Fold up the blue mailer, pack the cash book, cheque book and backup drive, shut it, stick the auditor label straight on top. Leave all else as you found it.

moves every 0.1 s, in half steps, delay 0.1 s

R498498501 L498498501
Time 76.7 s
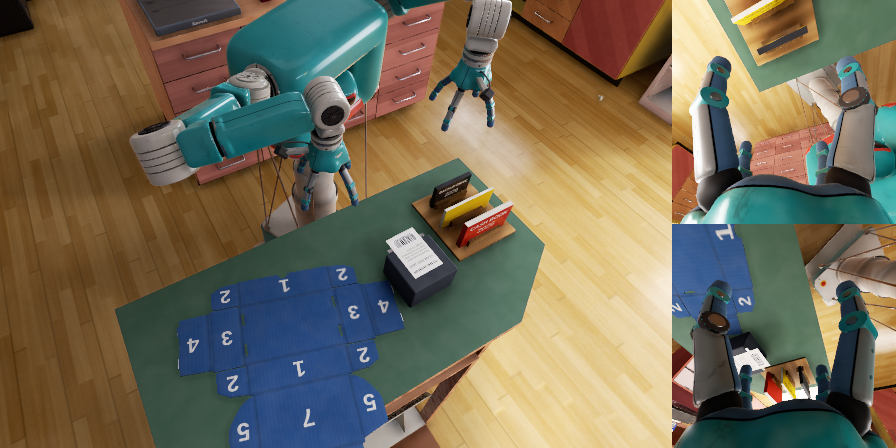C554 R494678407500600500561500579126t500427623i572500623m500572623r428500623e425639390 L569666453499600500439500421126t500573623i573500623m500427623r427500623e580624523

R498494501 L498494501
R498484501e501494497 L499484503e504494499
R499470503e502486495 L499468503e504484499
R499460503e504476494 L498458501e501474497
R499450503e505470496 L498450501e499468498
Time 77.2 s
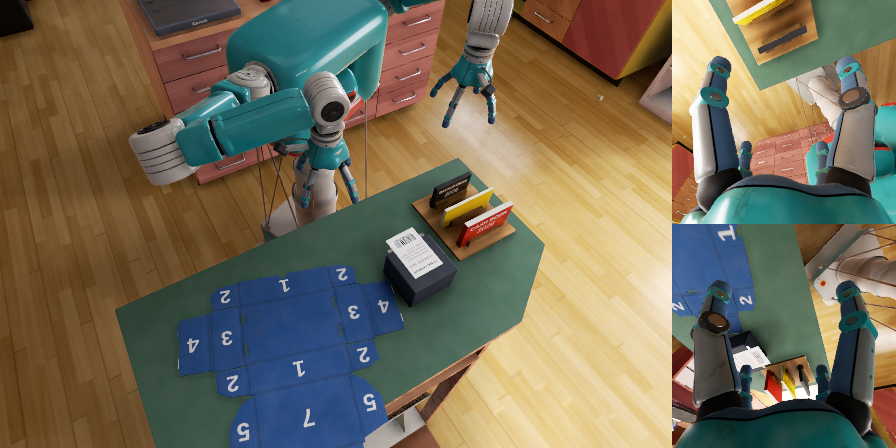C554 R494675407500600500561500579126t500427623i572500623m500572623r428500623e425637390 L569663453499600501439500421126t500573623i573500623m500427623r427500623e581622523

R498448501e505466496 L498448501e497464499
R498450501e503466497 L499450503e497462499
R498454501e503466497 L499456503e500464500
R498456501e503464497 L498458501e500464500
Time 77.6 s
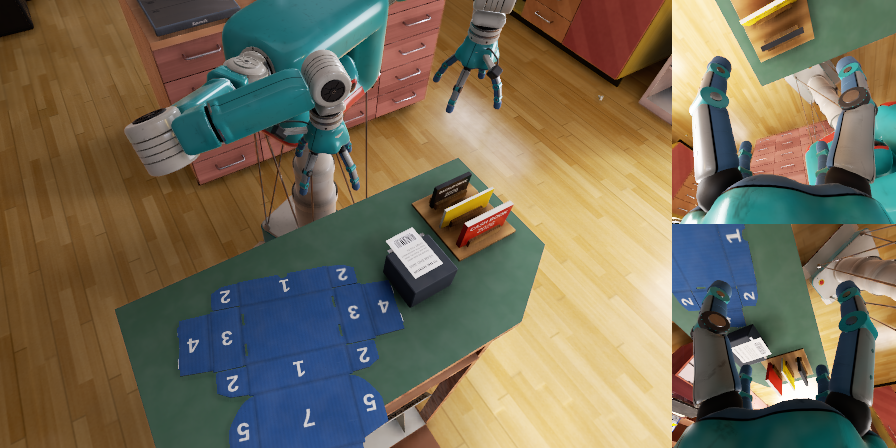C554 R494664407500600500561500579126t500427623i572500623m500572623r428500623e426630389 L569652453499600500439500421126t500573623i573500623m500427623r427500623e580614522

R501456502e502462499 L498456501e499464498
R501460502e502466499 L498458501e500466500
R499460503e501468497 L498460501e500466500
R498458501e501466497 L498458501e502464499
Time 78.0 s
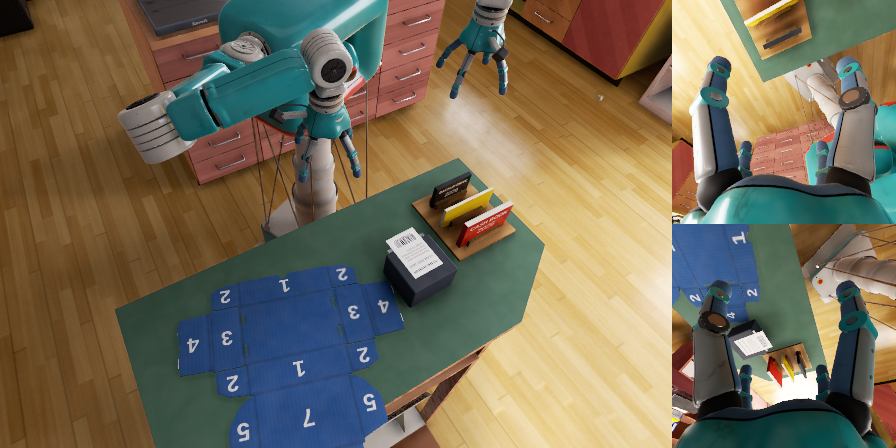C554 R494655407500600500561500579126t500427623i572500623m500572623r428500623e427622389 L569643453499600501439500421126t500573623i573500623m500427623r427500623e580607522

R498454501e501462497 L498454501e500462500
R498456501e501464497 L499456503e500462500
R498458501e503466497 L501458502e500464500
R500458500e503468497 L500458500e502466499
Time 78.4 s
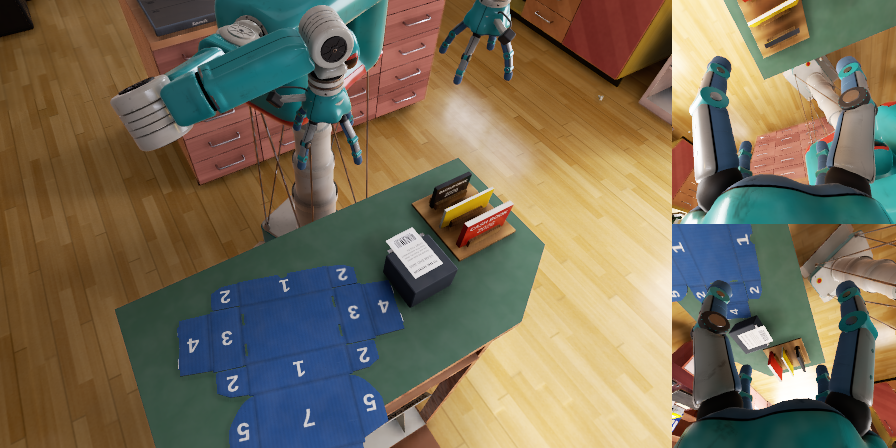C554 R494646407500600500561500579126t500427623i572500623m500572623r428500623e427614388 L569634453499600500439500421126t500573623i573500623m500427623r427500623e580598522

R500460500e503466497 L498460501e504466499
R499470503e499468498 L498470501e506470500
R499482503e499484498 L499482503e506484500
Re501498497
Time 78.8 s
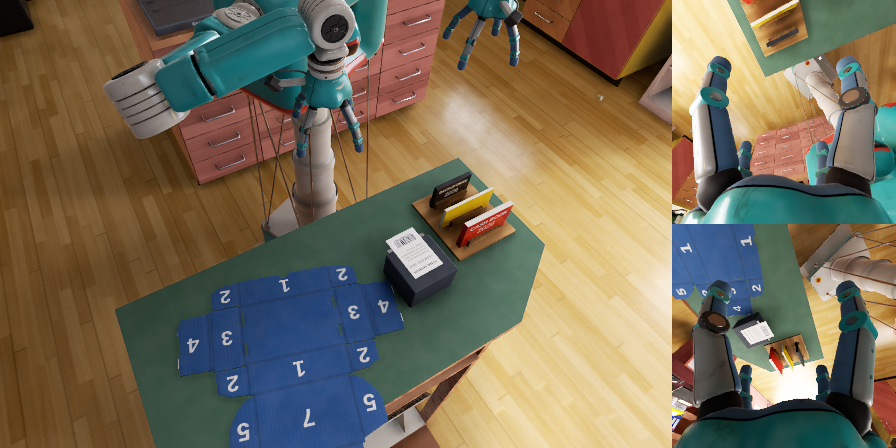C554 R494639407500600500561500579126t500427623i572500623m500572623r428500623e428607388 L569627452499600500439500421126t500573623i573500623m500427623r427500623e581591521

R498496501
hold
hold
hold
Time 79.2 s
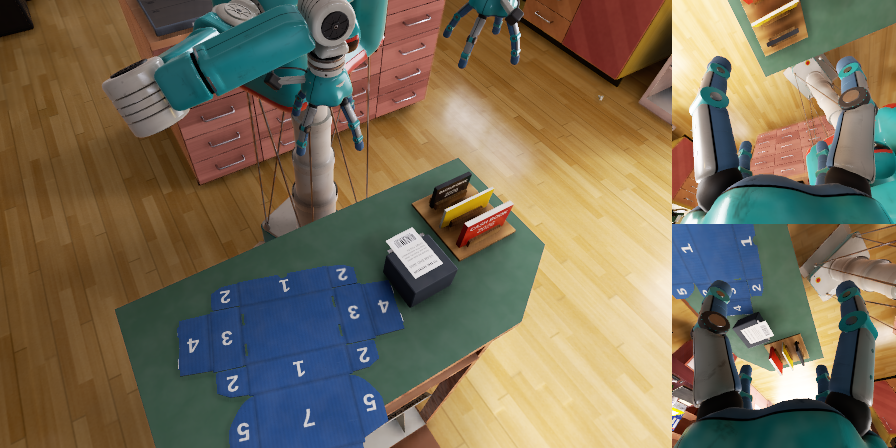C554 R495638406500600500561500579126t500427623i572500623m500572623r428500623e428607387 L569626453499600501439500421126t500573623i573500623m500427623r427500623e581591522

L498496501 B500500502
B500500507
B500500516
B500500527
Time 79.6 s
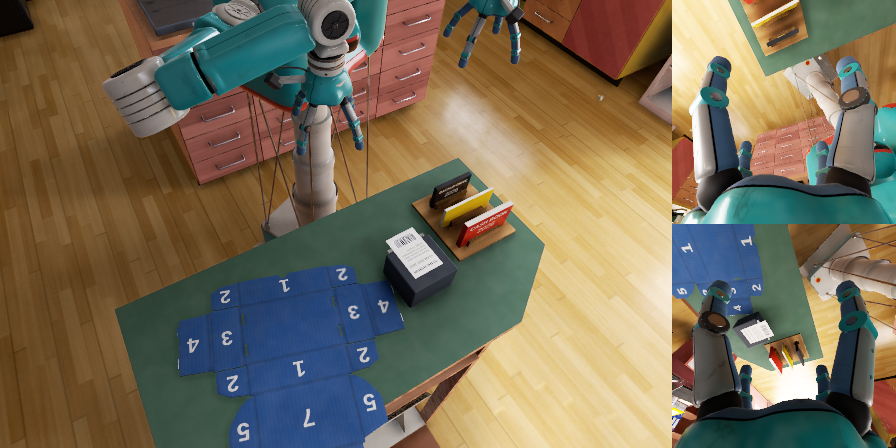C554 R495638406500600500561500579126t500427623i572500623m500572623r428500623e428607387 L570626453499600501439500421126t500573623i573500623m500427623r427500623e581590522

B500501536
R501498502 B500502542
L503498501 B500503549
B500505557
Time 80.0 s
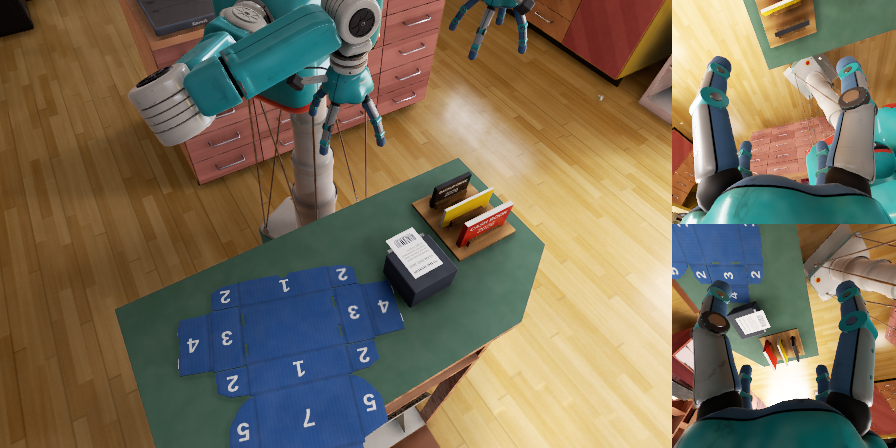C554 R505638408501600500553500585126t500427623i572500623m500572623r428500623e441607382 L575626461499600500447500415126t500573623i573500623m500427623r427500623e580590530

B500506563
R501496502 B500508569
L501498502 B500510572
B500512577
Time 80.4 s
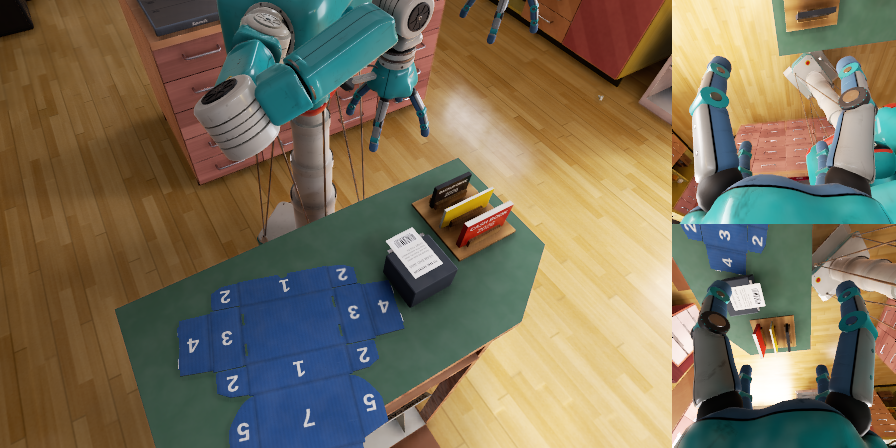C554 R525638412500600500537500593126t500427623i572500623m500572623r428500623e467607375 L584626477499600500463500407126t500573623i573500623m500427623r427500623e576590547

B501515579
R501498502 B501517580
B501520578
R500498500 B501522576
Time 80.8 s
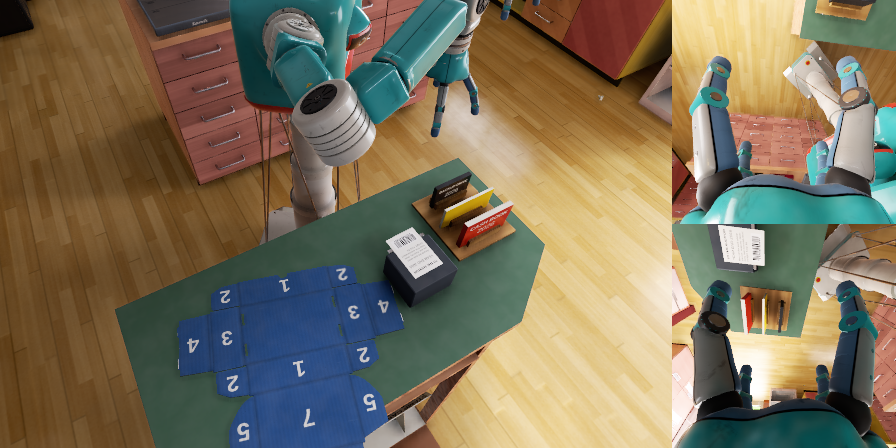C554 R550638424500600500513500599126t500427623i572500623m500572623r428500623e502607374 L591626502499600500487500401126t500573623i573500623m500427623r427500623e567591567

L498496501 B501525571
B500528567
B500530564
B500533563
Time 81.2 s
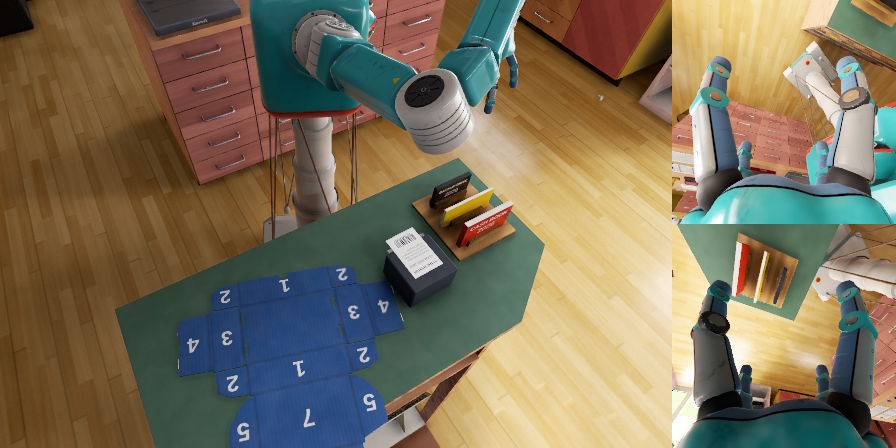C554 R572638441500600500489500599126t500427623i572500623m500572623r428500623e537607381 L594626526499600500510500401126t500573623i573500623m500427623r427500623e555590584

B499535555
B498537546
B498539542
B498541537
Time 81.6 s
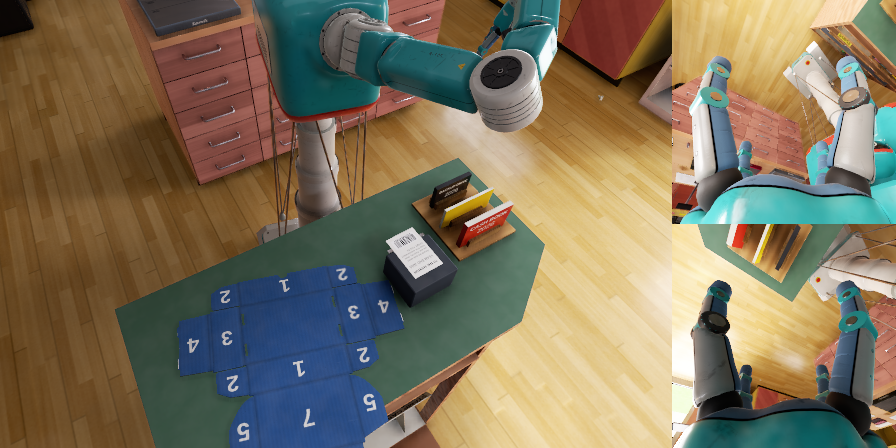C554 R587638458500600500470500595126t500427623i572500623m500572623r428500623e565607393 L592626546499600500530500404126t500573623i573500623m500427623r427500623e542591595

B498543525
R500498500 B497544518
R496498495 B496545510
L495496493 B496546504
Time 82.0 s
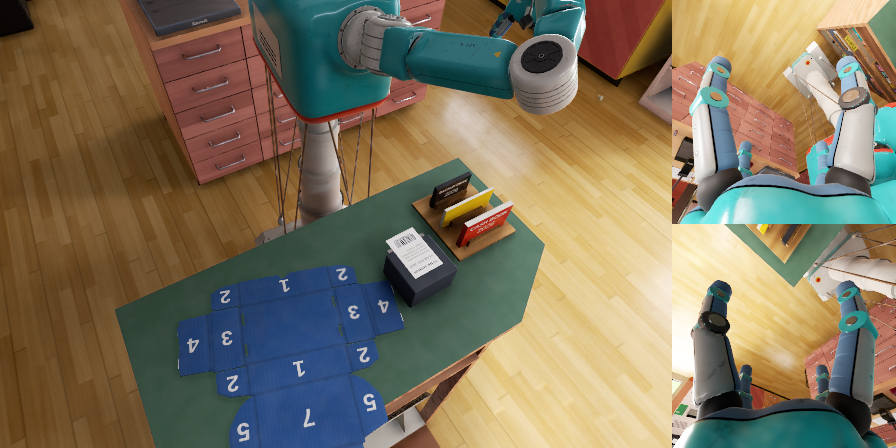C554 R595638470500600500460500592126t500427623i572500623m500572623r428500623e580607402 L590626558499600499540500408126t500573623i573500623m500427623r427500623e535590601

B493546504
B484547501
B472545515
B462542526
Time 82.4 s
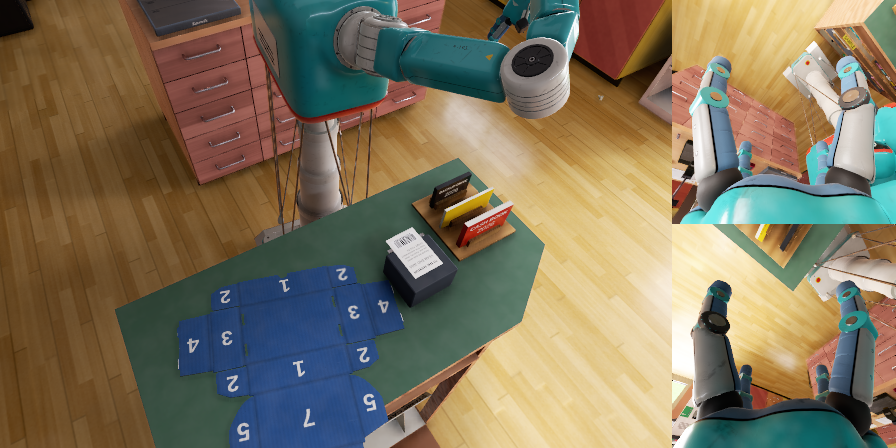C554 R592638465500600500463500593126t500427623i572500623m500572623r428500623e573607398 L590627553499600499536500407126t500573623i573500623m500427623r427500623e536591598

B453541526
L496496501 B445540526
B438539526
B433538526
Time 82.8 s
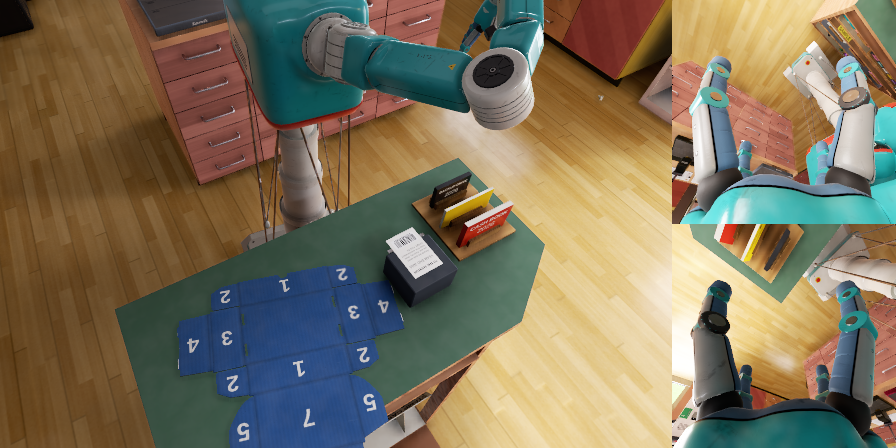C554 R574638459500600500463500593126t500427623i572500623m500572623r428500623e557607391 L573626547499600500537500407126t500573623i573500623m500427623r427500623e519590592

B429536526
B429535527
B431534527
B435533527
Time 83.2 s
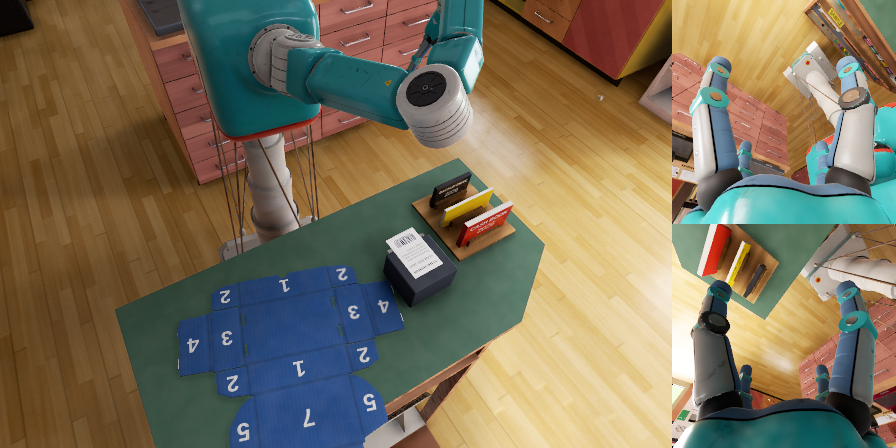C554 R548638448500600500463500593126t500427623i572500623m500572623r428500623e531607381 L547626536499600500537500407126t500573623i573500623m500427623r427500623e494590581

B441532527
B449531527
B459530527
B470530527
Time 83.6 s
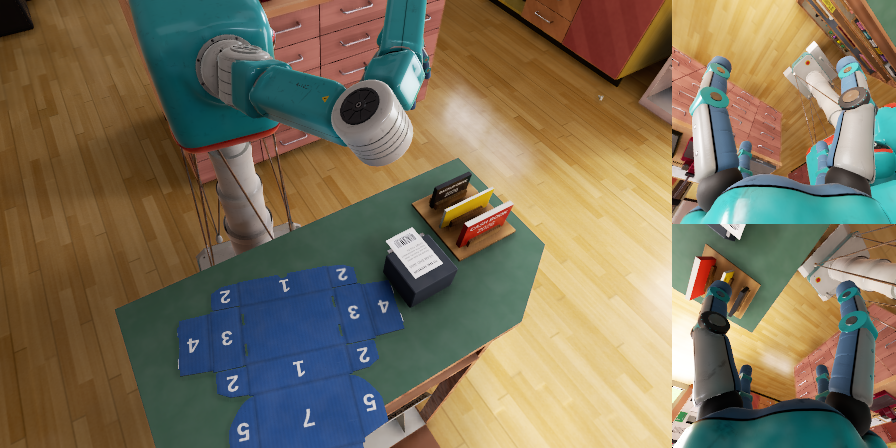C554 R526638439500600500463500593126t500427623i572500623m500572623r428500623e509607372 L525626527499600500537500407126t500573623i573500623m500427623r427500623e472590573

B482530527
B491530526
B496530518
B497530498
